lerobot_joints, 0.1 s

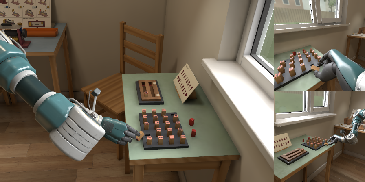R joints 20 72 -73 125 -20 -100 173, 403 -378 38, 73 -18 -65, 1 -96 27, 10, tips 15 29 124, 15 64 125, 6 44 75, -10 40 66, -21 39 60. Torso joints 677. Base. Camera -125 -894 687, 61 59 -53, 71 -71 3
{"j1.pos": 19.9, "j2.pos": 72.3, "j3.pos": -73.0, "j4.pos": 125.5, "j5.pos": -19.6, "j6.pos": -99.5, "j7.pos": 172.6, "grip.pos": 11, "thumb_x.pos": 14.9, "thumb_y.pos": 28.6, "thumb_z.pos": 124.0, "index_x.pos": 15.3, "index_y.pos": 64.4, "index_z.pos": 125.3, "middle_x.pos": 6.0, "middle_y.pos": 43.6, "middle_z.pos": 74.5, "ring_x.pos": -10.5, "ring_y.pos": 40.3, "ring_z.pos": 65.9, "little_x.pos": -21.4, "little_y.pos": 38.7, "little_z.pos": 59.7, "t1.pos": 677.3, "forward.pos": 0.0, "left.pos": 0.0, "turn_left.pos": 0.0}

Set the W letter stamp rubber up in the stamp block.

{"j1.pos": 19.8, "j2.pos": 71.7, "j3.pos": -73.2, "j4.pos": 123.8, "j5.pos": -19.9, "j6.pos": -98.7, "j7.pos": 172.8, "grip.pos": 11, "thumb_x.pos": 14.3, "thumb_y.pos": 28.6, "thumb_z.pos": 123.9, "index_x.pos": 14.7, "index_y.pos": 64.7, "index_z.pos": 125.4, "middle_x.pos": 5.7, "middle_y.pos": 43.5, "middle_z.pos": 73.8, "ring_x.pos": -10.6, "ring_y.pos": 40.4, "ring_z.pos": 66.1, "little_x.pos": -21.1, "little_y.pos": 38.7, "little_z.pos": 59.7, "t1.pos": 677.3, "forward.pos": 0.1, "left.pos": 0.0, "turn_left.pos": 0.0}
